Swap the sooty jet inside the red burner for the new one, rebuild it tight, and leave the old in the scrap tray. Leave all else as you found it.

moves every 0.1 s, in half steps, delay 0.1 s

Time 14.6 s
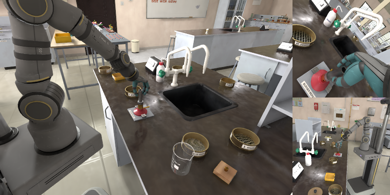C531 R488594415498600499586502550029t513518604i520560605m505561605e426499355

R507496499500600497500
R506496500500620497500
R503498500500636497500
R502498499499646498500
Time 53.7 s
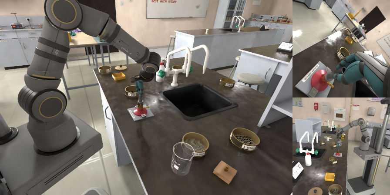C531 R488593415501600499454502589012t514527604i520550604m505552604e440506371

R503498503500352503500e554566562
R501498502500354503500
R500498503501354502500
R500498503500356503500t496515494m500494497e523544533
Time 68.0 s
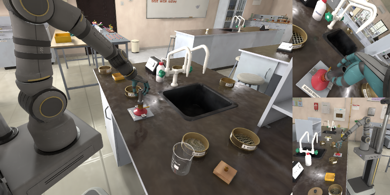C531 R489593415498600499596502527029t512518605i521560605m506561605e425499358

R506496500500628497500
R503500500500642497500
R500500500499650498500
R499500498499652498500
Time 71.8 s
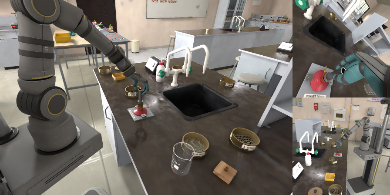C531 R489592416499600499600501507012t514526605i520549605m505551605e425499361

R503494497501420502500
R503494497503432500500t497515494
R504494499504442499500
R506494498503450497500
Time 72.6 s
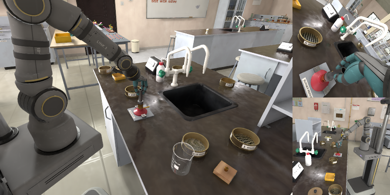C531 R488592416500600498568501573012t513527604i520550605m505552605e425498355

R504492502503420500500
R505492503503398500500
R505492503504378502500
R505492503504362502500
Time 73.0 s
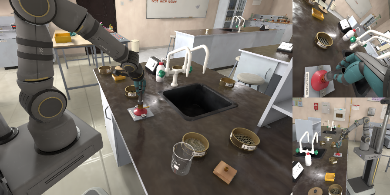C531 R488592416500600498528502596012t513526604i520550605m505552605e431500359

R504490502504354502500
R504490502504350502500
R501492502503348503500
R500492500503348503500
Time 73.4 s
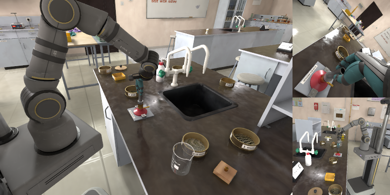C531 R489592416501600499461502592012t512525604i520550605m505550605e440504365

R500494500500348503500t498516494m500494497
R500494500500348503500e549564561
R500492500500348503500
R500492500500352503500
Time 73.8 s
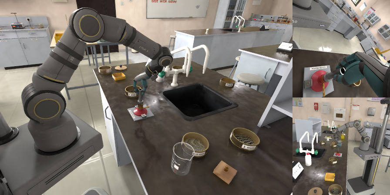C531 R489592415501600500403501522012t511526604i520550605m506551605e453516377

R500492500500368503500
R500492500498388501500t500515495e503522526
R499494498498402501500e519512495
R500492500498424501500e529508476
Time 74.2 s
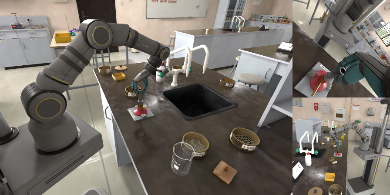C531 R489592415501600500409501459012t511526604i520550605m506551605e454520382

R500492500500452500500e526504475
hold
Rt501515496
hold
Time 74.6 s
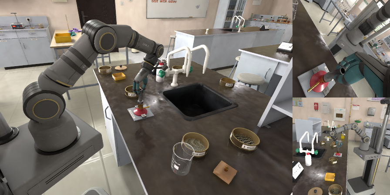C531 R489592415500600500427500432012t511526604i520550605m506551605e458522379

hold
hold
R499500498500504500500t501507498i499497499m499496498
R499506498500510500500t500500499i500499500m500499500
R499508498500522500500t500499500i500501500m500501500
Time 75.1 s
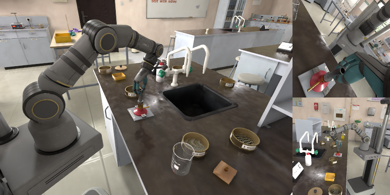C531 R489592415501600500427500432013t511526604i520551605m506552605e458522378

R500506500501538502500t500499500i500502500m500502500
R500504500501560502500t500499500i500503500m500503500
R500502500500582500500t500498500i500503500m500503500
R500500500500608500500t501493500i500507500m500507500
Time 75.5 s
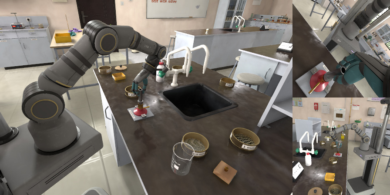C531 R489593415500600500413500450017t511524604i520553605m506554605e459522377

R500498500500628500500
R501498502500642500500t501496500
R501498502501648502500t501499500
R501498502501652502500
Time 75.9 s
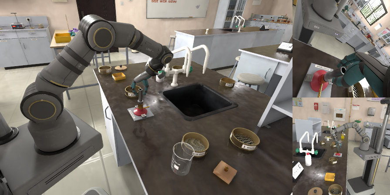C531 R488593416501600500401501516029t512518604i520560605m506560605e459517371

R503498500501652502500
R503498500501652502500
R504498499501652502500
R503500497500652500500
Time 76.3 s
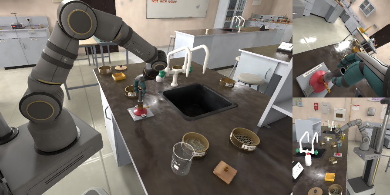C531 R489593416501600500446500584030t512518604i520560605m506560605e449508362

R503500497498650501500
R502500496500638500500
R502500496500626500500
R502500496500610500500
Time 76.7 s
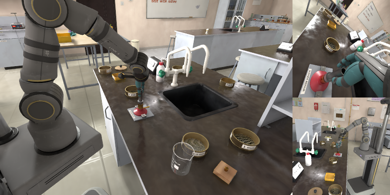C531 R489593416500600499522501597030t512518604i520560605m506560605e434500357

R503500497500586500500
R504498502502566499500
R504498502502552499500
R503498503502546499500
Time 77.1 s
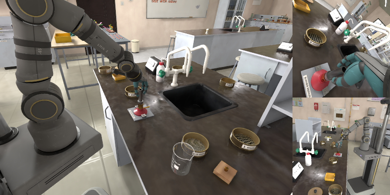C531 R489593415499600499565501576030t512518604i520560605m506560605e426499355

R501498502502544499500
R501498502502542499500
R503498500500546500500
R504498499500560500500
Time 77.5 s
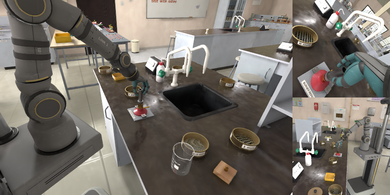C531 R488593416499600500581501559030t512518604i520560605m506560605e425498355

R506498500500576497500
R506496500500588497500
R506496500500606497500
R506496500500626497500
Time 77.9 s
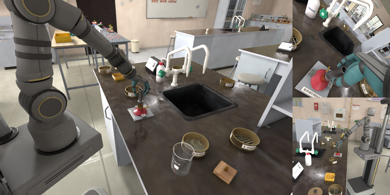C531 R489593415499600499597502523030t512518604i520560605m506560605e425499357

R504498499500640497500
R500500500499648498500
R499500498499650498500
R496500498497652500500
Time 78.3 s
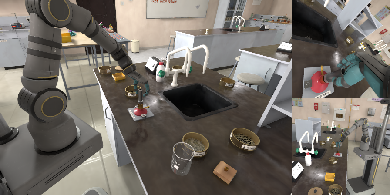C531 R490593415499600501587501450030t512518604i520560605m506560605e430502368

R496500498497652500500
R496500498497652500500
R497500500498650501500
R499500498498648501500
